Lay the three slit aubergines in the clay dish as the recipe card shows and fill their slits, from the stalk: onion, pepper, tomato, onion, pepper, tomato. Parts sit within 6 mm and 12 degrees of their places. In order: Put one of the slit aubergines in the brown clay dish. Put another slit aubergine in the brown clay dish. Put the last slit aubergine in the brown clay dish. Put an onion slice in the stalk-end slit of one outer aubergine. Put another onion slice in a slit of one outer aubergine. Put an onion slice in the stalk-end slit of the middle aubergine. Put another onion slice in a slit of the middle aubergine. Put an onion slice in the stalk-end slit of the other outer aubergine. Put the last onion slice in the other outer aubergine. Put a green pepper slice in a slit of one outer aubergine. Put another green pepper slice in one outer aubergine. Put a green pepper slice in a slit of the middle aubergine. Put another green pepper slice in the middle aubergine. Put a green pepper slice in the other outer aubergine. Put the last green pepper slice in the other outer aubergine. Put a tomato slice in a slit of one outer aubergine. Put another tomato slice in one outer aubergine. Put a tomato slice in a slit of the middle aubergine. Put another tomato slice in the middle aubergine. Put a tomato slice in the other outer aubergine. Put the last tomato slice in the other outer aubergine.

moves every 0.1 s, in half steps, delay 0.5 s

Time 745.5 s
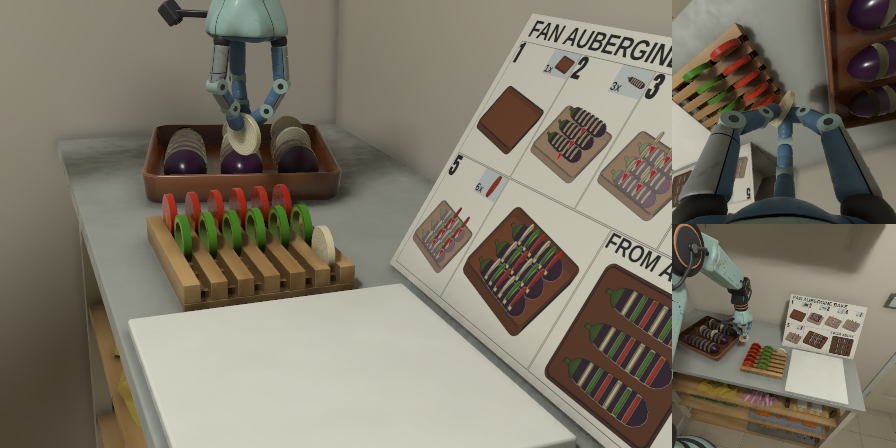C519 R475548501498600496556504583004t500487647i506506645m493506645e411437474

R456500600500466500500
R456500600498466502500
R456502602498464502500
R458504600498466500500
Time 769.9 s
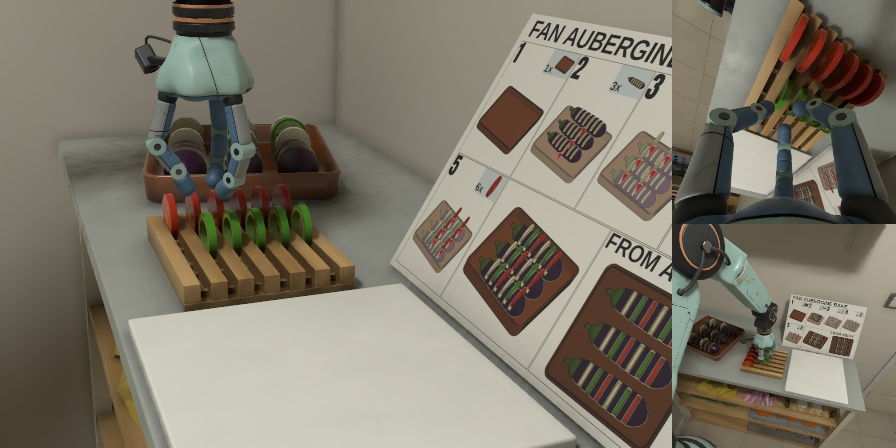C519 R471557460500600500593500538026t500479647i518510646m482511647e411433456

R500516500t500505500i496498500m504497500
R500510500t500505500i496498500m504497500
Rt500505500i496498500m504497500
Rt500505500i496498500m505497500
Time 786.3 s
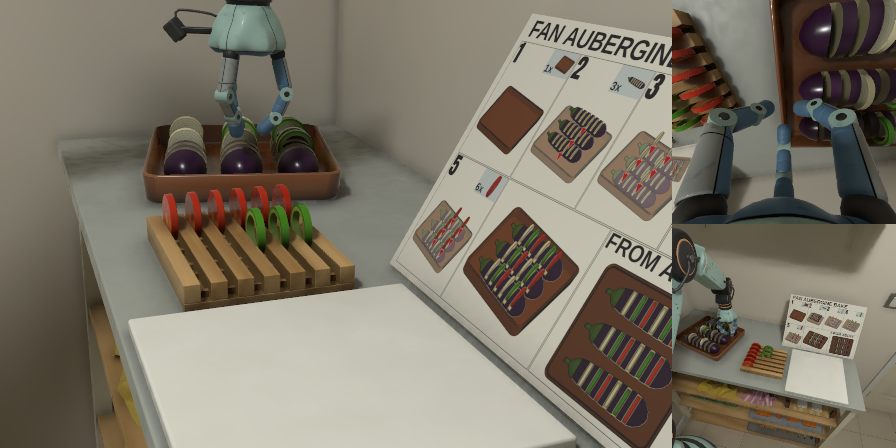C519 R476555512497600496549505587026t500479647i518511647m482511646e415443478

R518500399502540498500
R515504407502536498500
R513510424500532498500
R506512453498518498500
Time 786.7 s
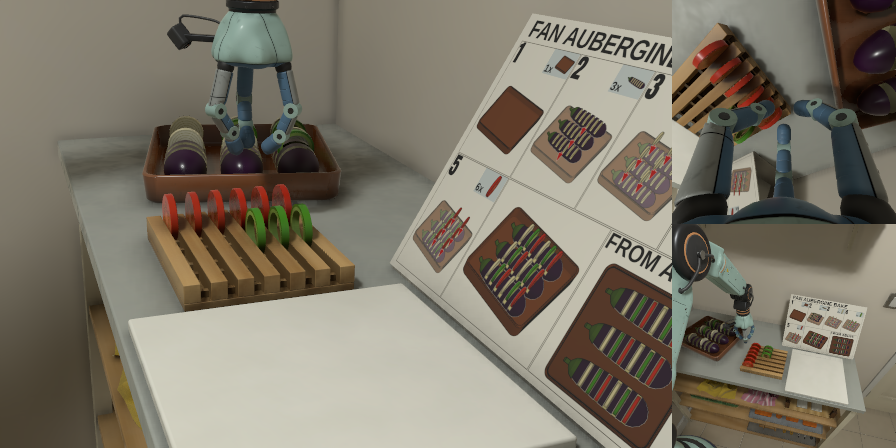C519 R479555490498600499574502567026t500479647i518511647m481511646e416439467

R502510482
R502504498500502500500
R500502500
hold
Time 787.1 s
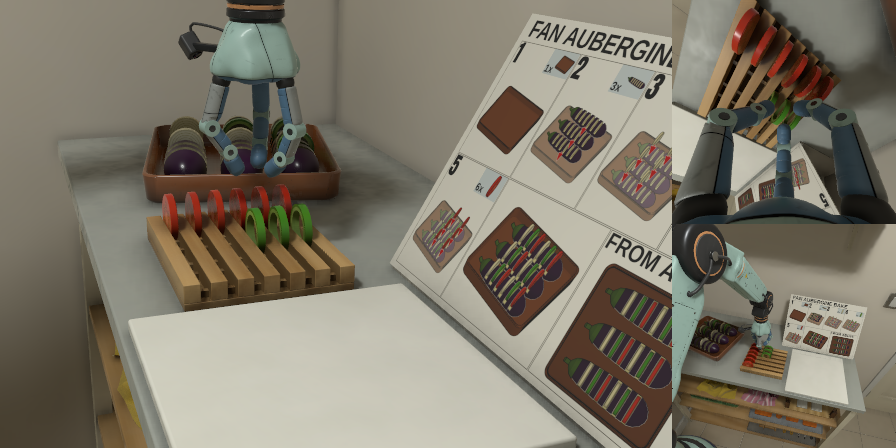C519 R483555469500600501590500543026t500479647i518511647m481511646e417438459

R500500500
hold
hold
R500512500
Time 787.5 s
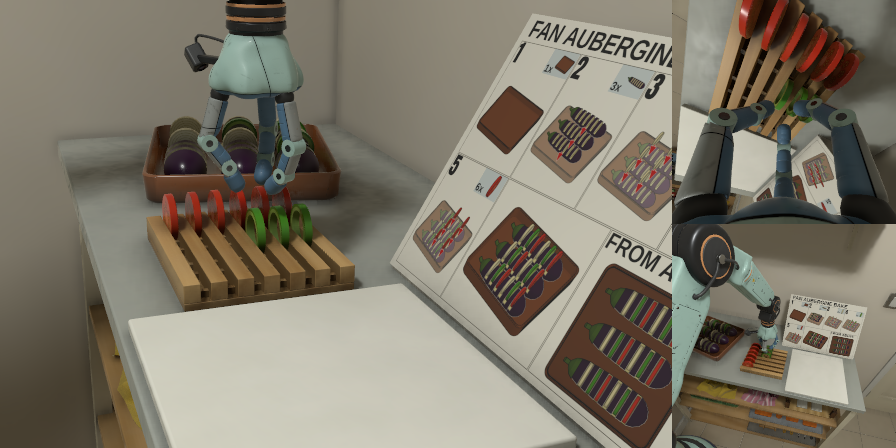C519 R484557465500600500593500537026t500479647i518511647m481511646e418439458

R502524500
R502530502
R500530502t500506500i495497500m504498500
R500524500
R498516498t500506500m504498500
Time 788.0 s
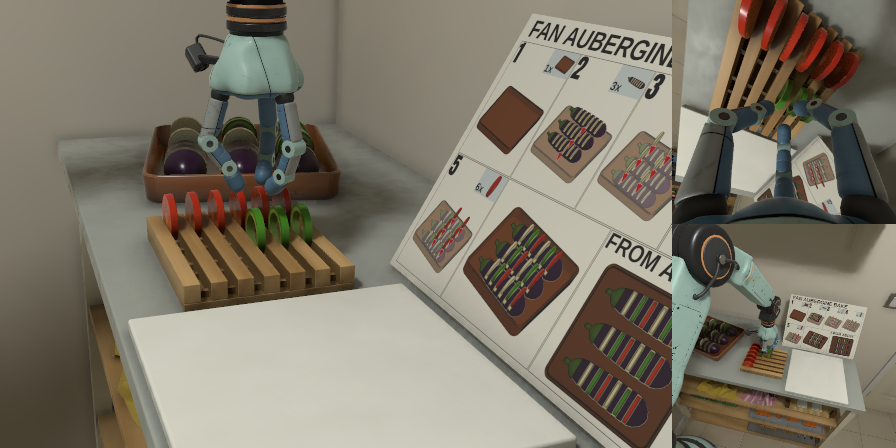C519 R484558465500600500593500537026t500479647i518511647m481511646e419439458

R500510500t500506500i495497500m504498500
R500506500t500505500i495497500m504498500
Rt500501500i495497500m504497500
R500500500t500503498i497497498m503498498
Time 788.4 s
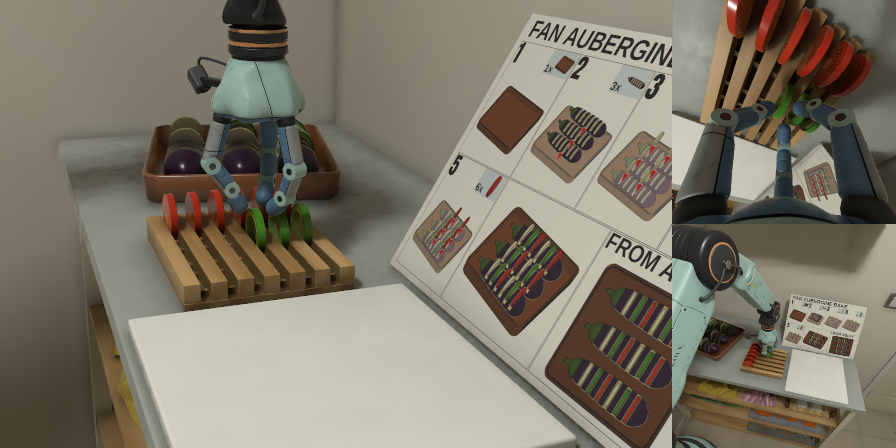C519 R484564465500600500593500537020t500483647i515509647m484509647e422442458

Rt500507496i494495495m506495496
Rt500511494i491493493m509494494
Rt500510495m507494495
Ri494493496m505494497
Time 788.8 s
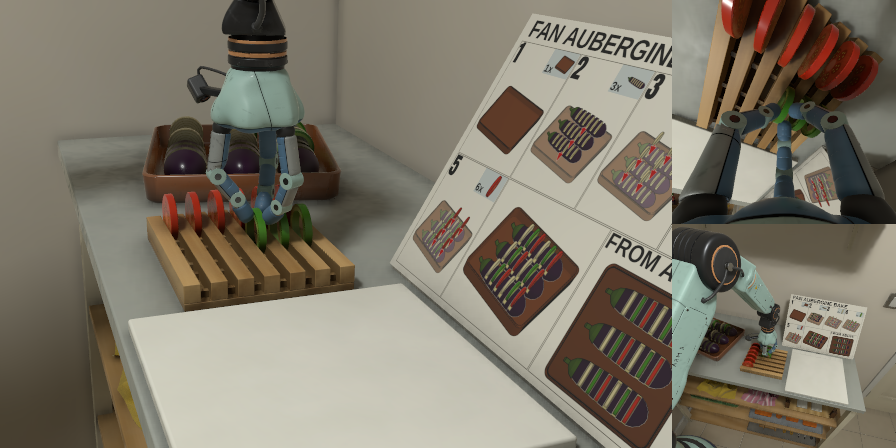C519 R484566465500600500593500537012t500487648i511507648m487508647e422443458

Rm503494498
Ri496493497
R500498500
R500490500
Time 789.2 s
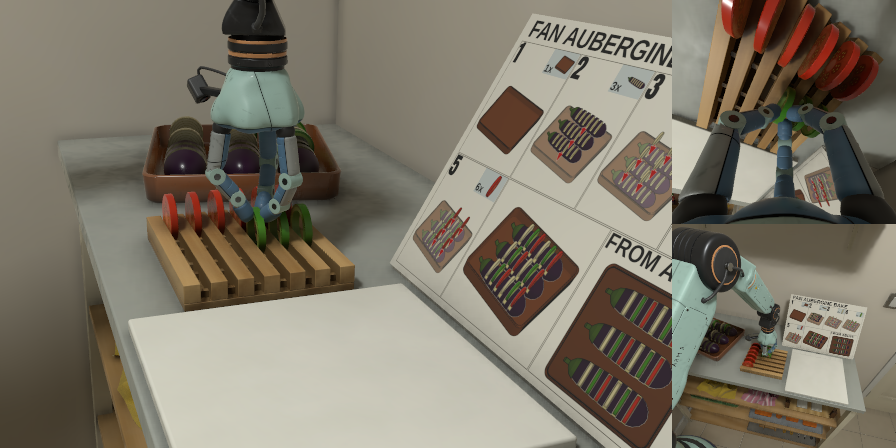C519 R484566465500600500593500537006t500488646i507507645m492507644e422443458

R500478500i497492496m502493497
R500454500
R500434502500498500500
R498430514498492500500i493494496m506496496
R494438533498484502500
R492458562498470502500
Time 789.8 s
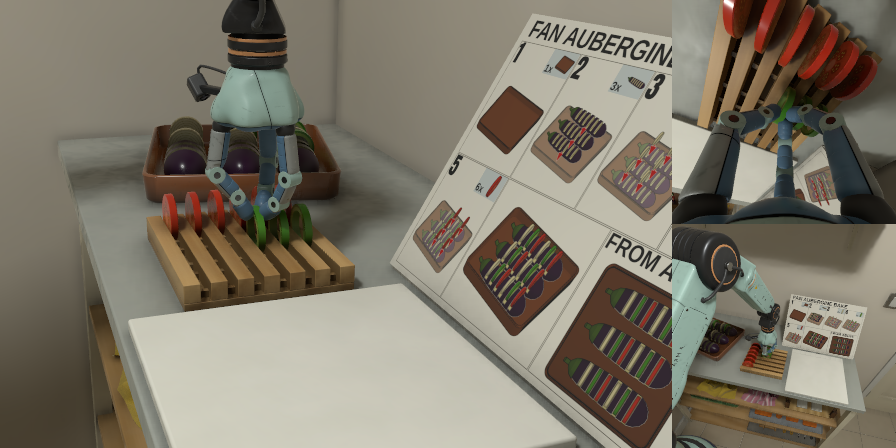C519 R484564465500600500593500537006t500488646i507506645m492507645e421442458

R489478586499458504500
R484492599497450504500
R482498601497448504500
R482500601497450504500
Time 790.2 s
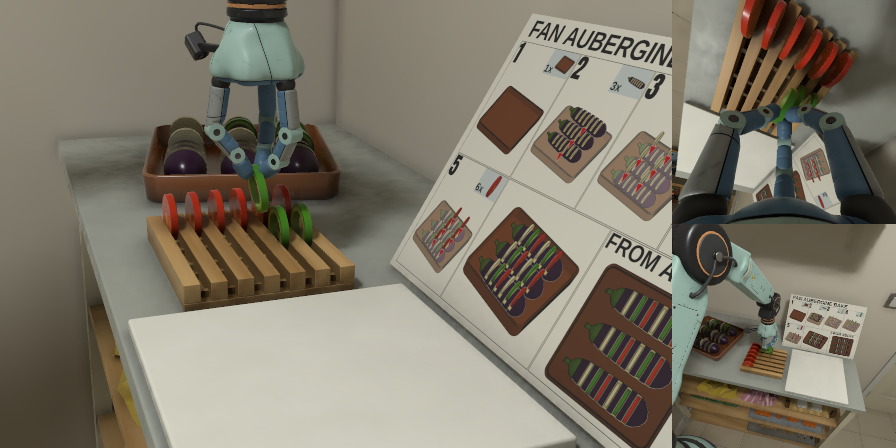C519 R483551467500600500591500541005t500487647i507506644m492506644e414436459

R484502599497450504500
R482502599499450504500
R482500599498450502500
R482500601496450502500
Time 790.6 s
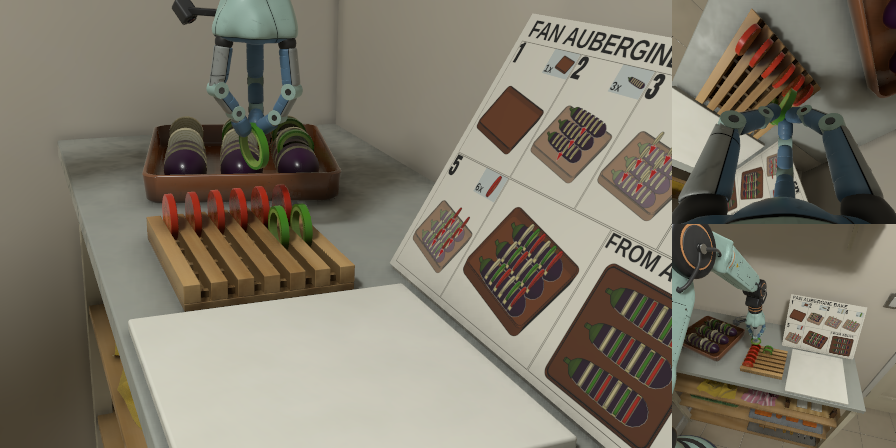C519 R480546485498600497573504568005t500487646i506506645m493506644e413436468

R484500599496450500500
R482502601496450500500
R482506597496452500500
R486516582496458500500
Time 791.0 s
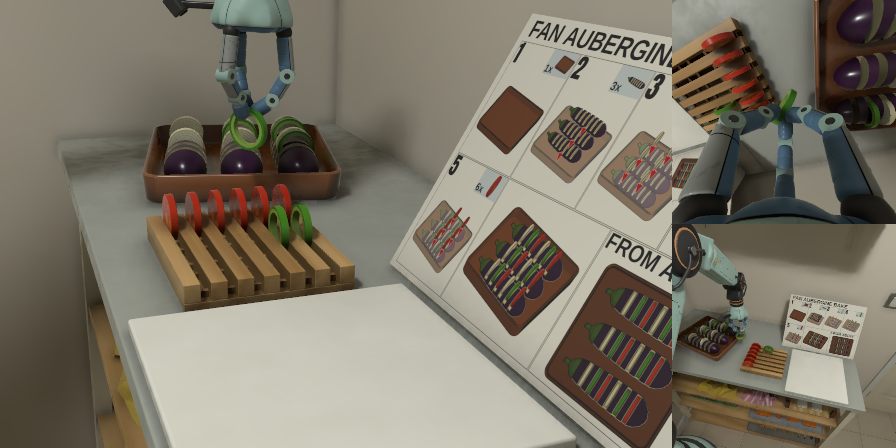C519 R476546507497600493542508590005t500487646i506506645m493506644e413440478

R489524560498466500500
R494520535500480500500
R499510510
R500504500
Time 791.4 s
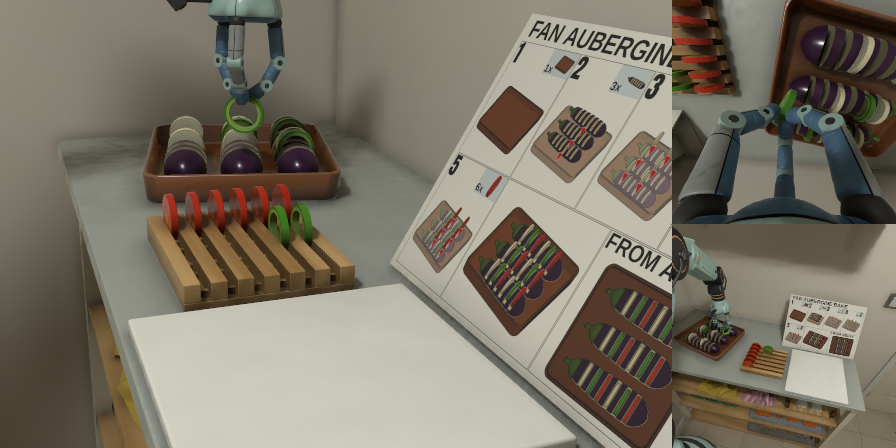C519 R473546529499599489505511599005t500487646i506506645m493506644e412446490

hold
hold
hold
hold
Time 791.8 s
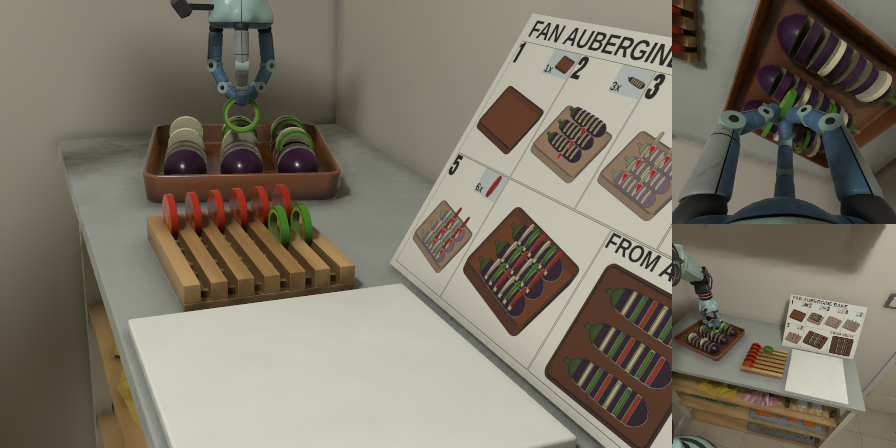C519 R471550540502599487485513598005t500487646i506506645m493506644e413450495

R498508500
R496518499
R496522499
R500522500
R500528500
R500532500
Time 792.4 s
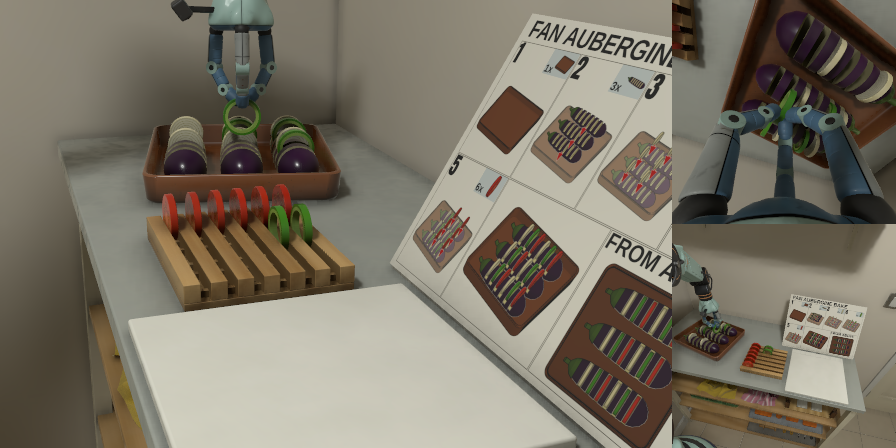C519 R471551540502599487485513598005t500487646i506506645m493506644e413451495

R500528500
R500522500t500509496
R500514500t500505497i499497498m501497499
R500508500t500497499i506501500m494501501
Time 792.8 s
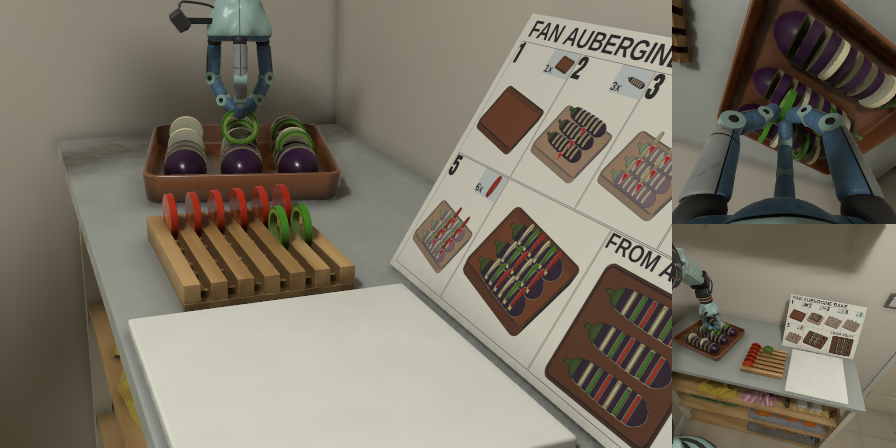C519 R470556540502599487485513598005t500487646i506506645m493506644e414453496

Rt500492500i511504502m489504503
Rt500492500i512504502m489504502
Rt500493500i510504502m492504502
Rt500497500i504502501m497502501
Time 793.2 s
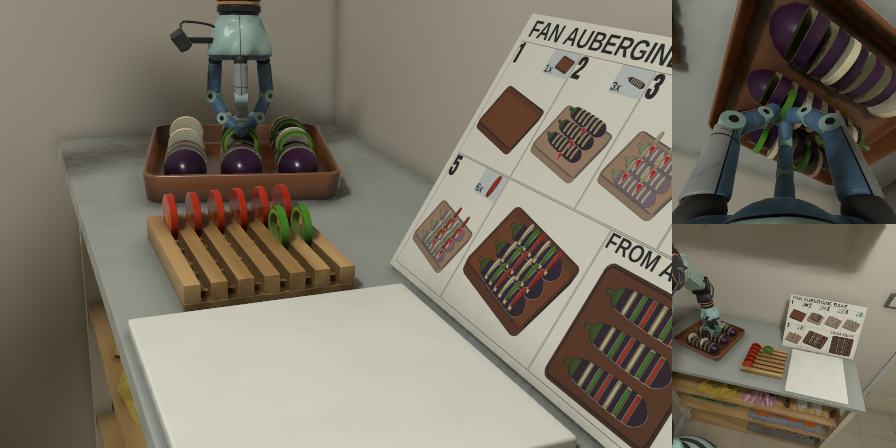C519 R470561540502599487485513598005t500487646i506506645m493506644e415455497

hold
Rt500501500
R500494500
R500476500
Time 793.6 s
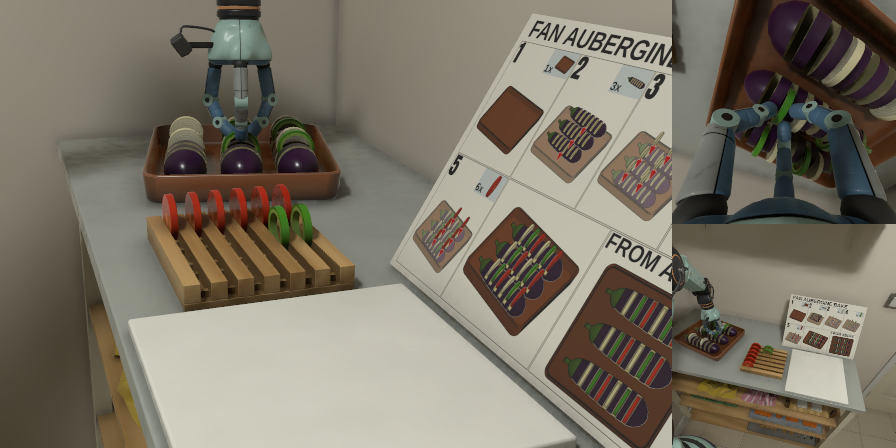C519 R470562540502599487485513598023t500480646i517510646m483510646e415455497

R503464492500506500500i498499499m502499499
R509468463500518500500i499500500m501499500
R518480431502532500500
R525490410504546500500
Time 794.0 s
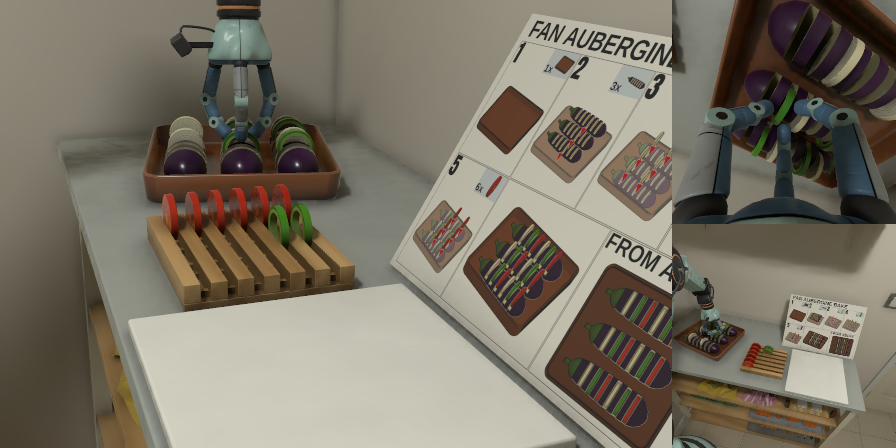C519 R470562540502599487485513598028t500478646i519511647m481511647e415455497

R528496400506554499500
R527500398506554499500
R527500396506554499500
R529500396504556498500
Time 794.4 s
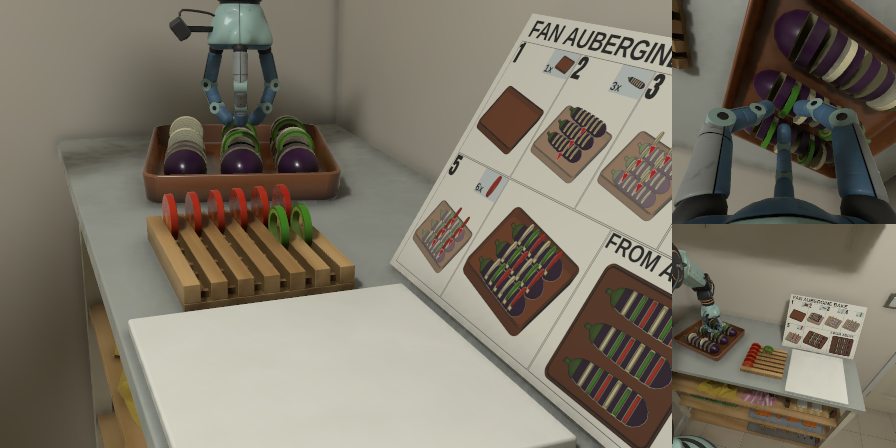C519 R472555534501599487494513599026t500479646i518511646m482510646e414450492

R527498396504556498500
R527500396504556498500
R527500396503554496500
R527500396503554496500
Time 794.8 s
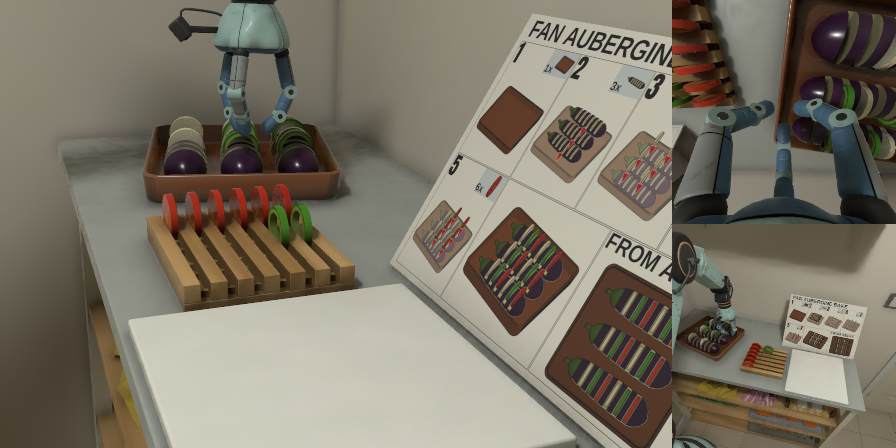C519 R477555513497600492533508594026t500479646i518511647m482510647e417445480

R524502400501552496500
R523506412501546496500
R518510433502536498500
R510510465500518498500
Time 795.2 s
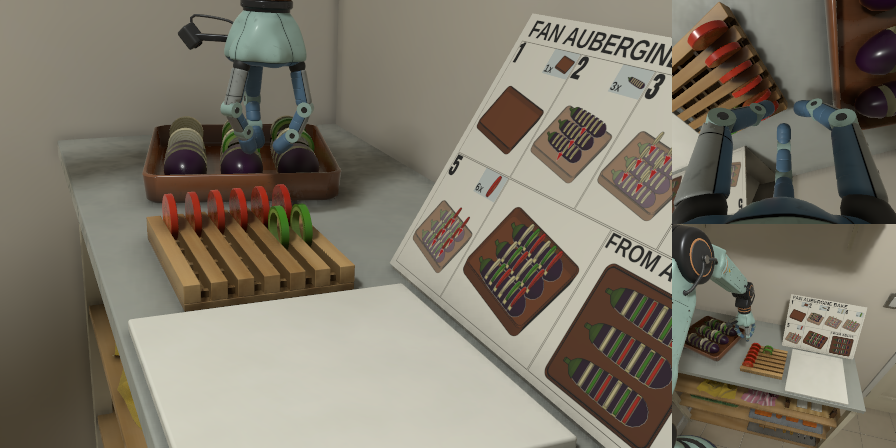C519 R484555490497600497569504572026t500479646i518511647m482510647e419442468

R502508488
R500504500
hold
hold
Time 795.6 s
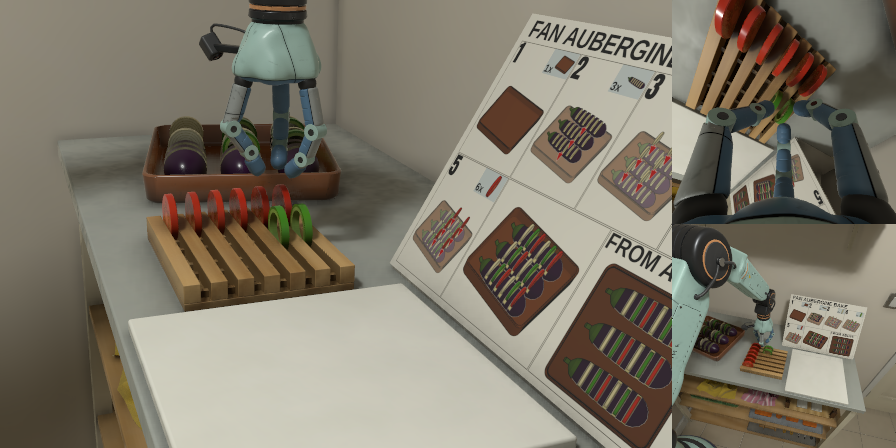C519 R489556470499600501591500542026t500479646i518511647m482510647e421442459

R500514500
R498526502
R500532502
R500530500t500504501i496497500m505497500
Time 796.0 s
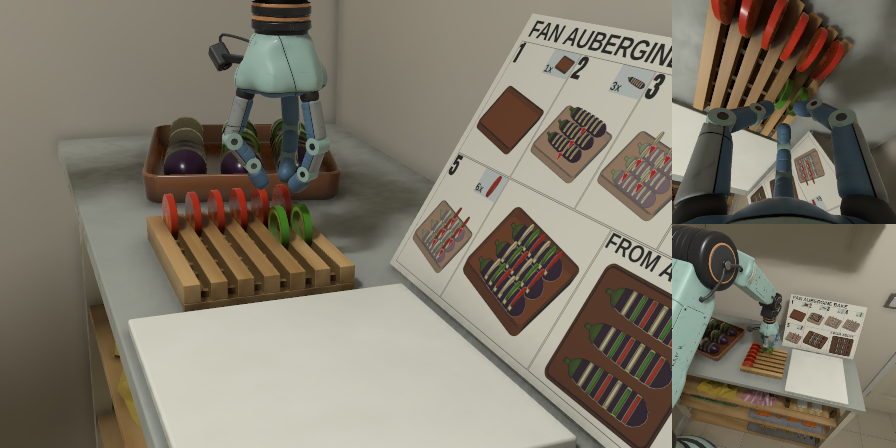C519 R490557467500600500593500538026t500479646i518511647m482510647e421442459

R500524498
R500516500t500504500i495497500
Rt500506500i495497500m505497500
R498504500t500506500i495497500m505497500
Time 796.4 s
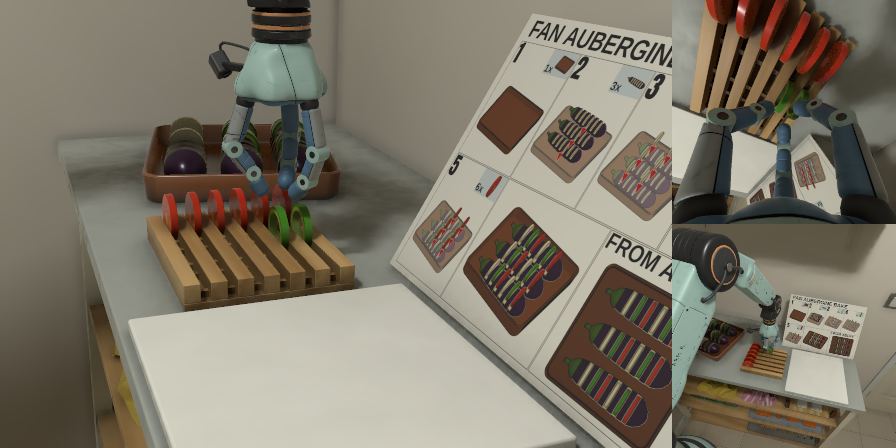C519 R490561467500600500593500538026t500479646i518511647m482510647e423444459

Rt500505500i495497500m505497500
Rt500500499i495497499m501500499
Ri494496499
Rt500506497i496497497m505496497
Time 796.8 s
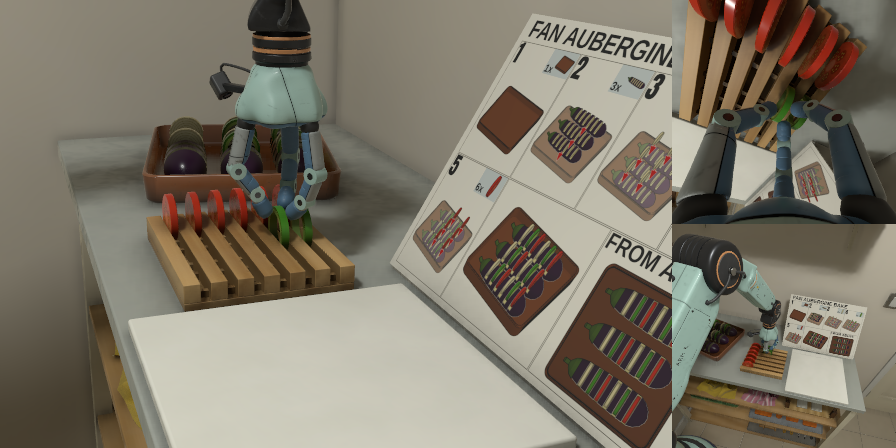C519 R490565467500600500593500538017t500483647i514508647m487508647e425446459

Rt500510497i493495495m509494496
Rt500513495i490493492m512492493
Rm510493494
Ri492493494
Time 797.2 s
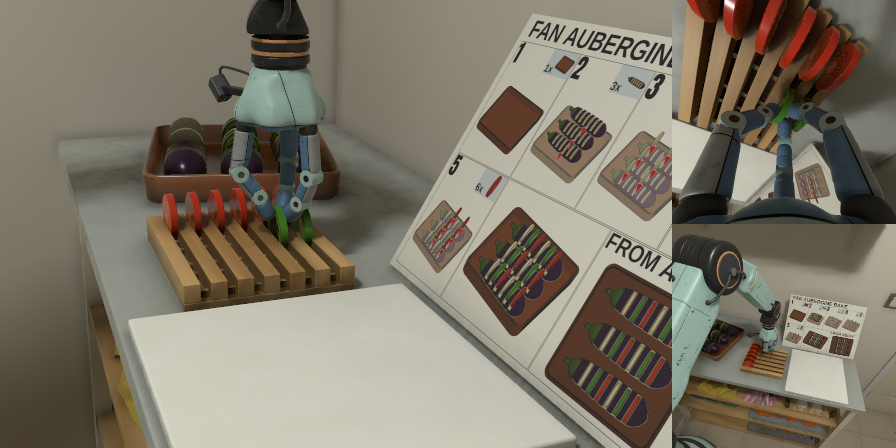C519 R490566467500600500593500538010t500485647i510506647m490507647e425446459

R502498500i493493495m508493495
R502490500
R500478500
R500454500
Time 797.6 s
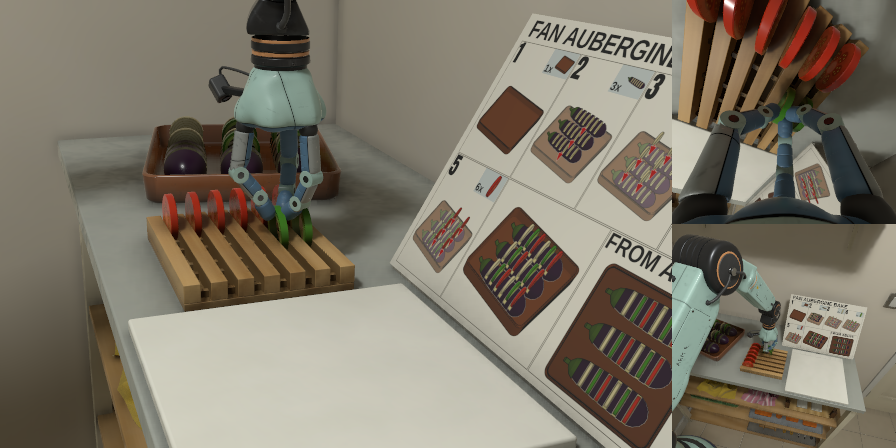C519 R490566467500600500593500538004t500487647i506506645m493506646e425446459

R499432504
R492426517500494502500
R484434536498486502500i494492496m508492495
R472458566498472502500
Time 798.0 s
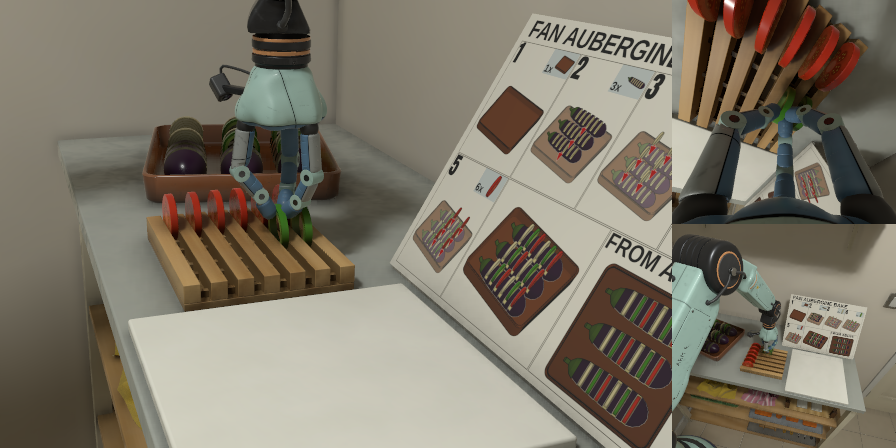C519 R490564467500600500593500538004t500487647i506506645m493506646e424445459

R459480592499462504500i492493495m509493494
R454494600497456504500
R454498602497456504500
R454500602499456504500
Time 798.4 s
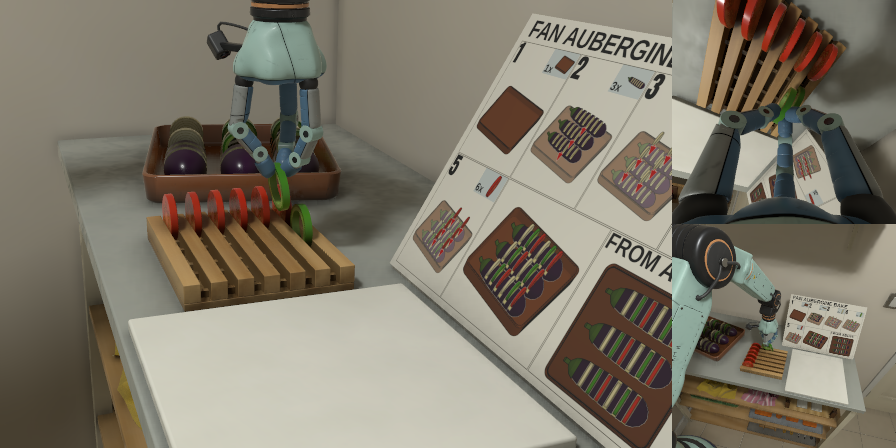C519 R488550470500600500591500541004t500487647i506506645m493506646e417438460

R452500601499456504500
R452500603499456504500
R453500605496456502500
R452502603496456502500
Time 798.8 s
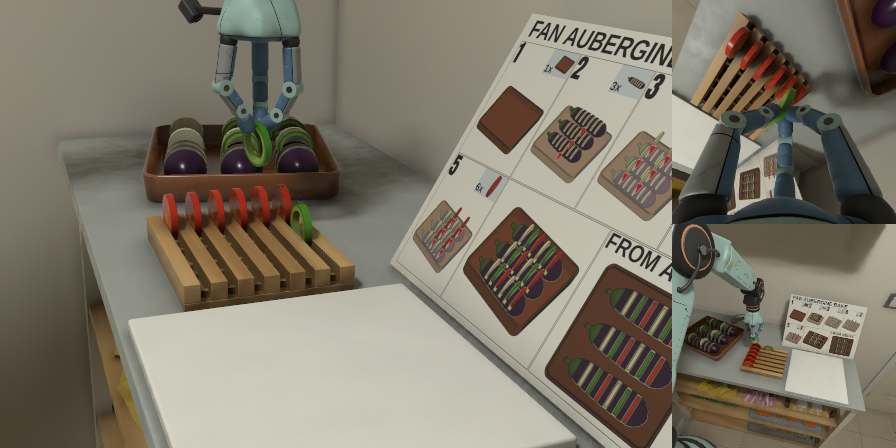C519 R480546489498600497576503565004t500487647i507506646m494506646e412436469

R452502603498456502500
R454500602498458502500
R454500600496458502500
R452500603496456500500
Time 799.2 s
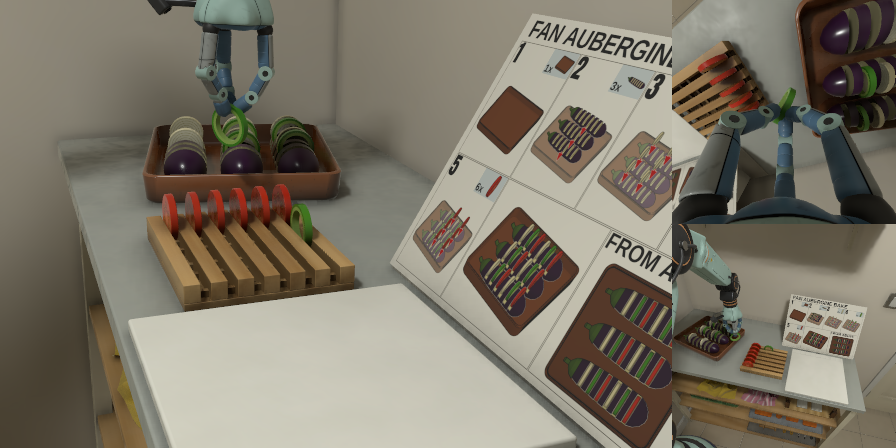C519 R469546511497600494550507586004t500487647i507506646m494506646e408437479

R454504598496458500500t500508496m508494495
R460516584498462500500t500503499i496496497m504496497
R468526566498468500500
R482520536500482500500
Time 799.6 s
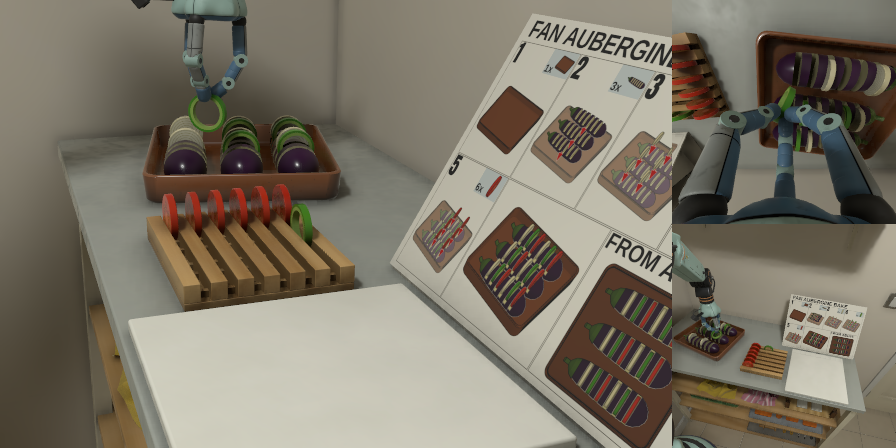C519 R459546533498599490519510598003t500487647i506506646m494506645e405441490

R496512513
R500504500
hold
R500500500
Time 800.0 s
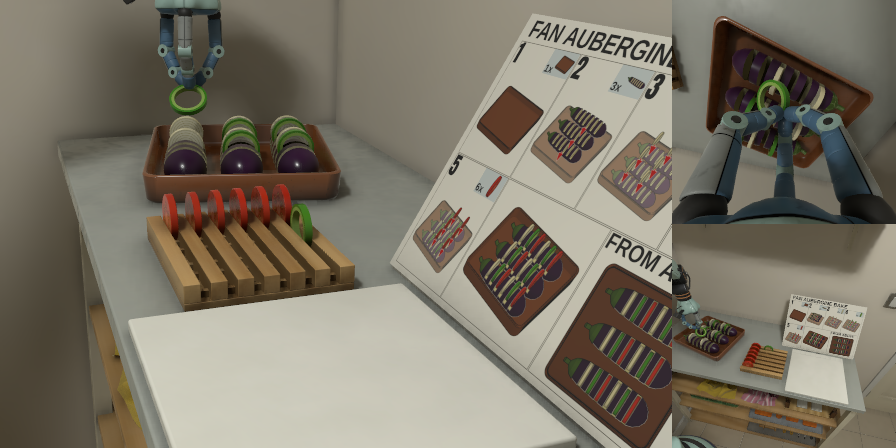C519 R449548553502599487489513598001t500490645i507505646m494505645e402447501

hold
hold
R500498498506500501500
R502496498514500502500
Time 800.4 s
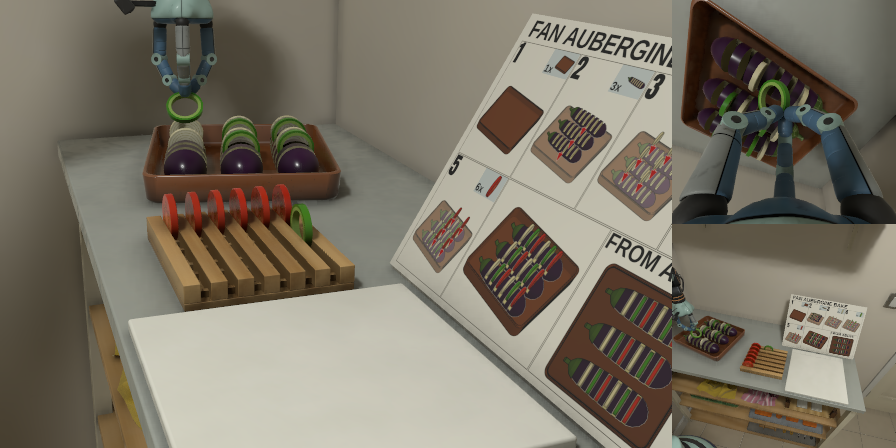C519 R448550556502599487484513598001t500490646i507505646m494505645e402447502

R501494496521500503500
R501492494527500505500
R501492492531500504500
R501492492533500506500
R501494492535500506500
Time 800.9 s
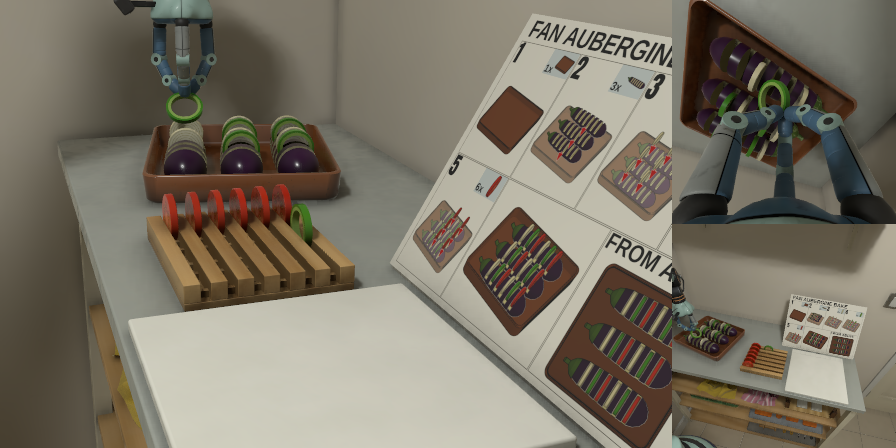C519 R448550556502600490484510598001t500490646i507505646m494505645e402446501

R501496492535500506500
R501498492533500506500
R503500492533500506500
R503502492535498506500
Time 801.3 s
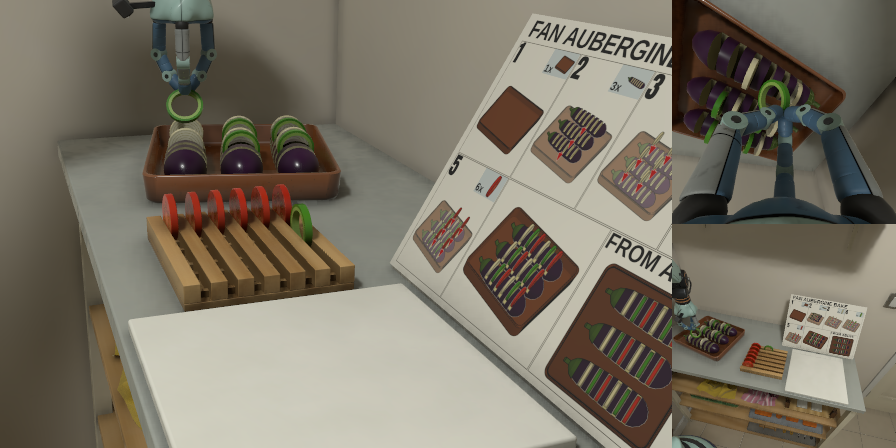C519 R448549555498599511484489598001t500490646i507505646m494505645e402439492

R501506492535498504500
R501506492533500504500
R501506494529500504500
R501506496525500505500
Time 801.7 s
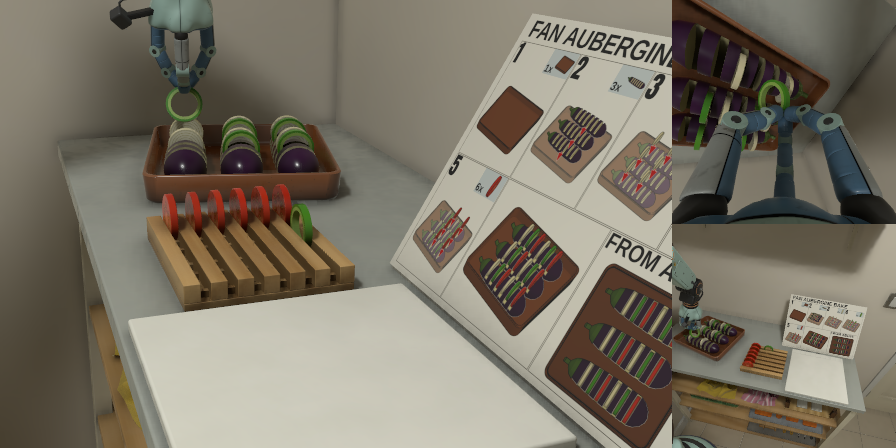C519 R448548555494593536485464592002t500490646i507505646m494505645e403436485

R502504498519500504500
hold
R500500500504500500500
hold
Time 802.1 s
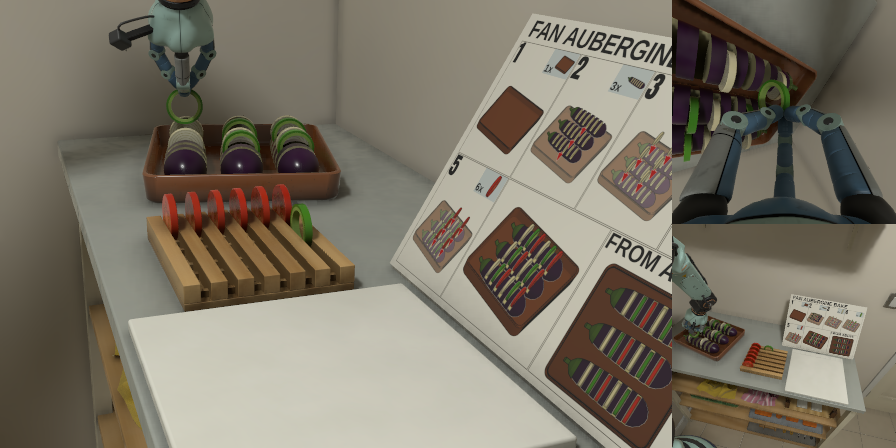C519 R448549554491581557486442580002t500490646i507505646m494505645e406436481

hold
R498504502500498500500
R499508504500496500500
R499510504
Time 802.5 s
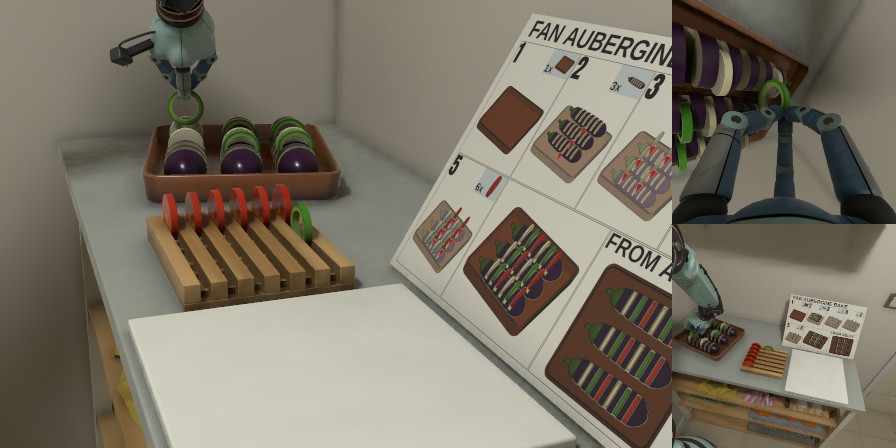C519 R449549553489574566487433573002t500490646i507505646m494505646e409437480

R500508502
R500504500
hold
hold
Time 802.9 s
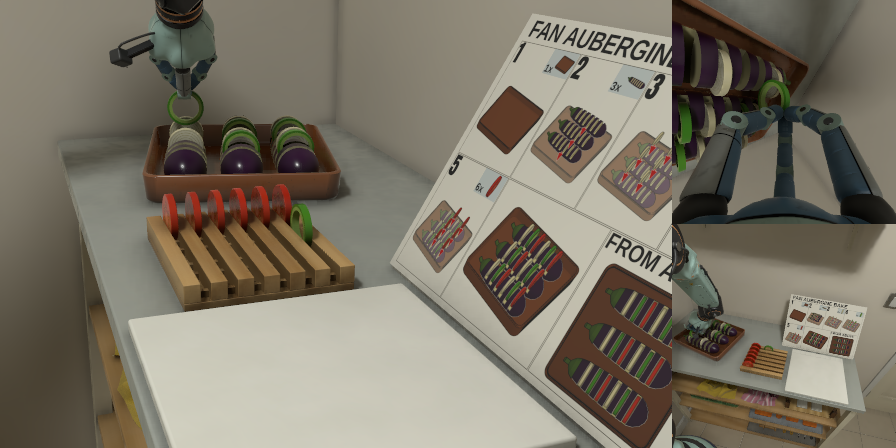C519 R448550554489574566487433573002t500490646i507505646m494505646e409438481

R500502500
R500506498
R500506498
R500506500
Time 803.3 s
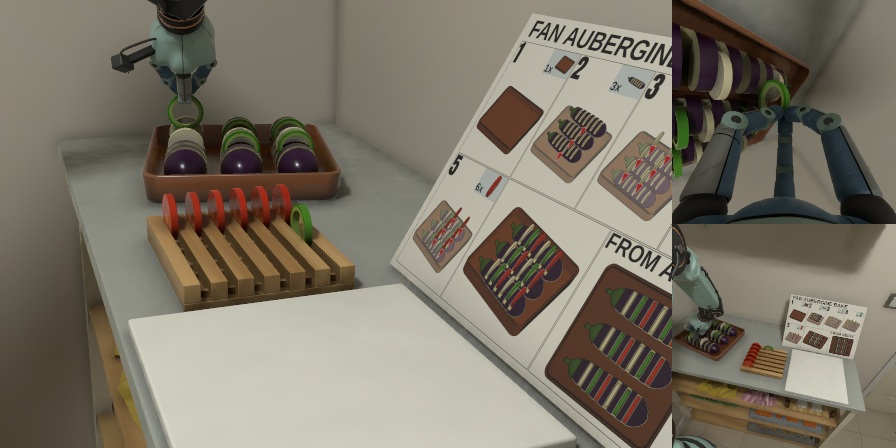C519 R448551554488574566486433573002t500490646i507505646m494505646e410439481

hold
hold
hold
hold
hold
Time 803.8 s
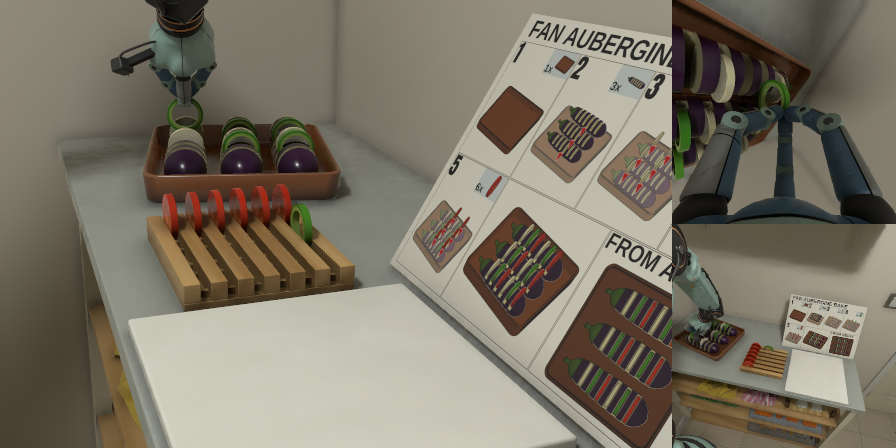C519 R448552554488574566486433573002t500490646i507505646m494505646e410439481

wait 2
R500504500
R500506500
R500510500
R500516500
R500518500
R500518500
R500514498
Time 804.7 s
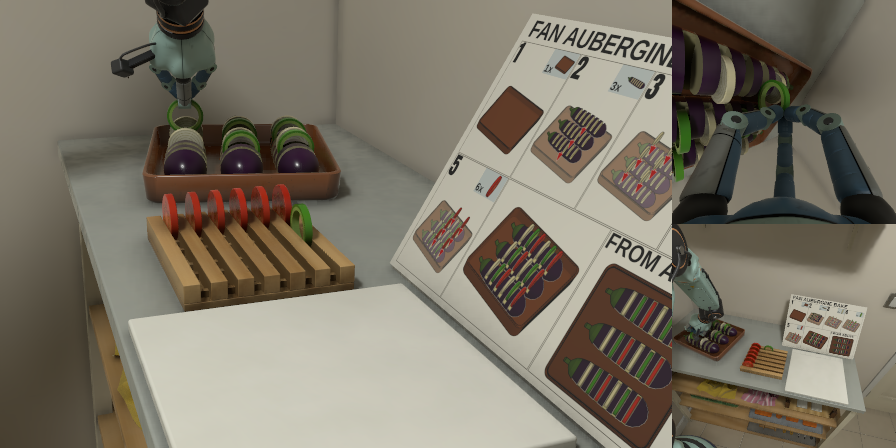C519 R448553554488574566486433573002t500490646i507505646m494505646e411440482

R500512498t500503499i497497498m503497498
Rt500501499i499499499m501499499
Rt500499500i501501500m499501500
Rt500497500i503502500m497502500
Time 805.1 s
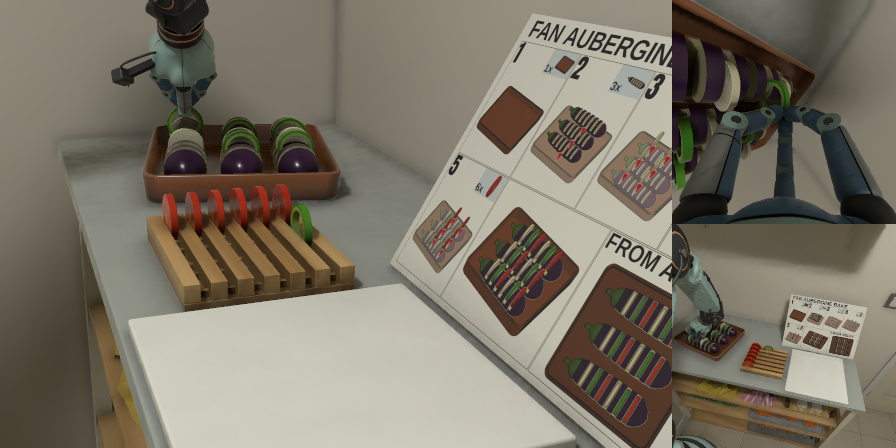C519 R448556554488574566486433573002t500490646i507505646m494505646e412442483

Rt500495500i504502500m496502500
Rt500492500i507503500m493503500
Rt500495501i506502501
Rm495501501
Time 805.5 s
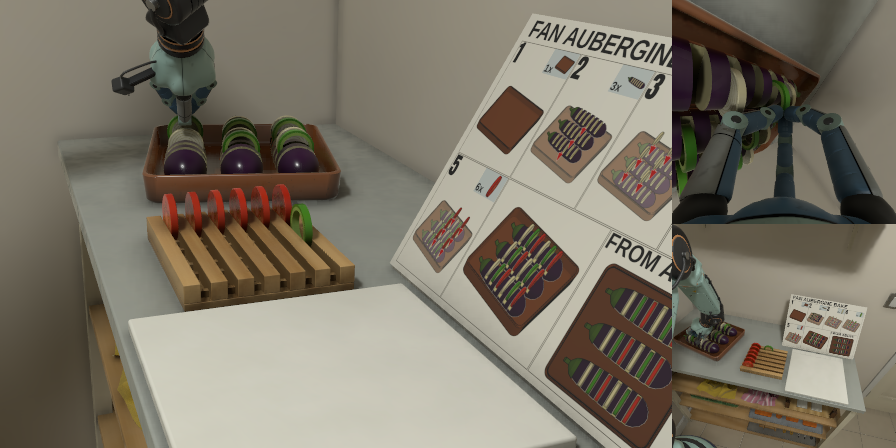C519 R448558554488574566486433573003t500490646i507506646m493506646e413443483

hold
R502496498
R501490496t500499500i502501500m498501500
R501478494
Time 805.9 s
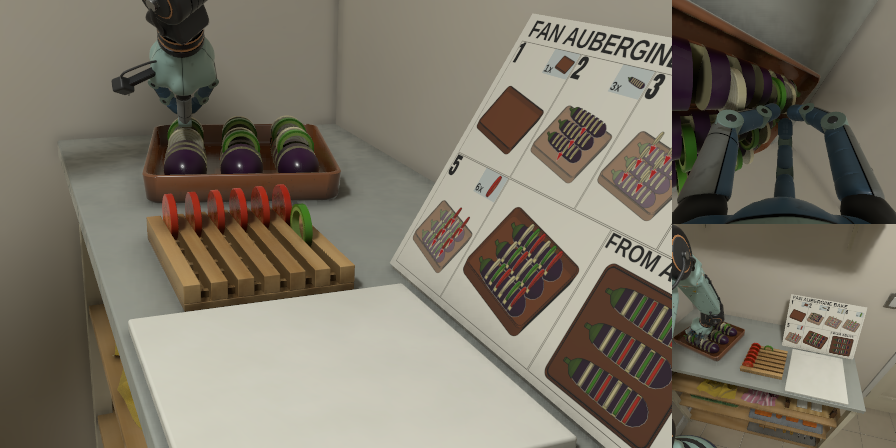C519 R448558554488574566486433573014t500483646i512508646m489508646e413443483

R501468494t500497500i503502500m497502500
R501458496
R500456496i502501500
R500470498
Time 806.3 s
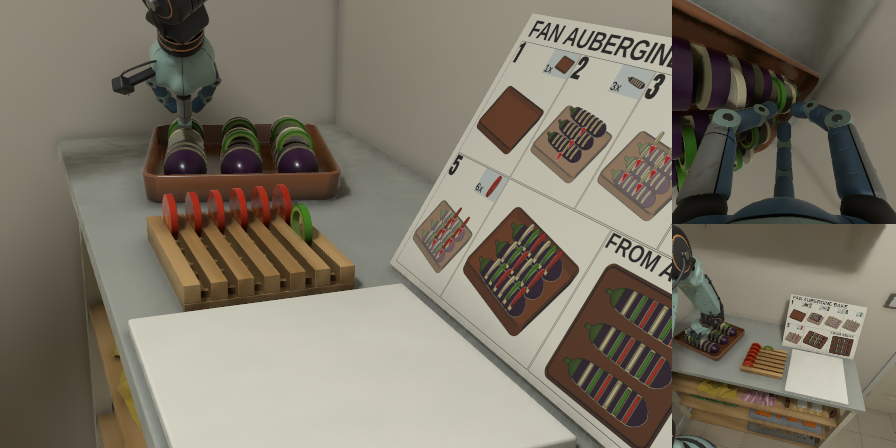C519 R448558553489574566486433573019t500482647i515509647m485509646e413442482

hold
hold
hold
R490500481498504500500
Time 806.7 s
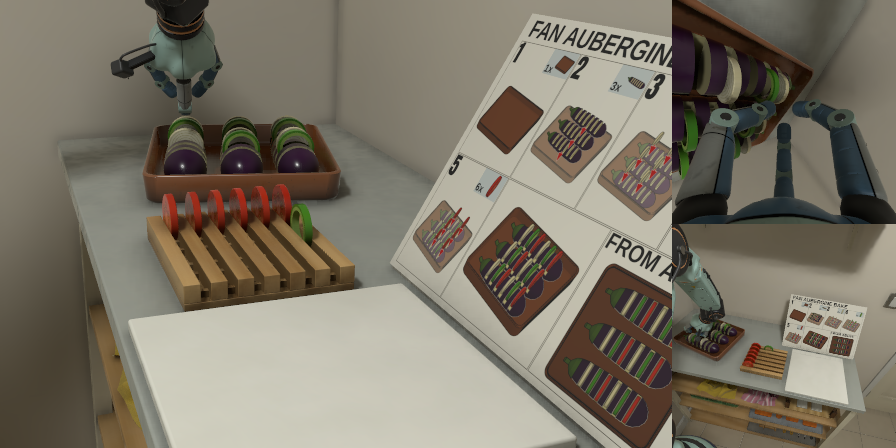C519 R449550552489574566486433573025t500480647i517511647m482510646e409437479

R479498458496510500500
R470498439490518499500
R467498430486524500500
R470498425486528500500
